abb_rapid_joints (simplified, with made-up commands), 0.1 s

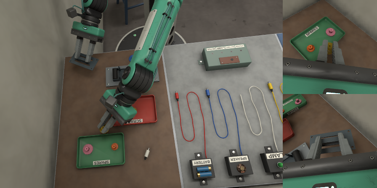R joints -1 9 -49 85 -48 -41 -111, 486 -5 94, 82 14 -56, 16 -99 -1, 39. L joints 8 -6 12 70 32 -31 129, 662 227 91, 78 -21 -59, -26 -97 -1, 11. Torso joints 931. Base. Camera 680 434 691, -28 -25 -93, -54 84 -7
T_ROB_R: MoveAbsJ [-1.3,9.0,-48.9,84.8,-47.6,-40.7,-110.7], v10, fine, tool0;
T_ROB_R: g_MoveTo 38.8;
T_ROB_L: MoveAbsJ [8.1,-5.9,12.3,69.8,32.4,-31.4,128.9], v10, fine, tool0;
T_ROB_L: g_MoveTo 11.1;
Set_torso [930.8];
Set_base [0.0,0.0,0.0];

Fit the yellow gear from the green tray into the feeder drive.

T_ROB_R: MoveAbsJ [-1.3,9.0,-48.9,84.6,-47.5,-40.7,-110.7], v10, fine, tool0;
T_ROB_R: g_MoveTo 29.1;
T_ROB_L: MoveAbsJ [0.6,-2.4,7.6,77.2,41.9,-34.9,122.7], v400, fine, tool0;
T_ROB_L: g_MoveTo 7.7;
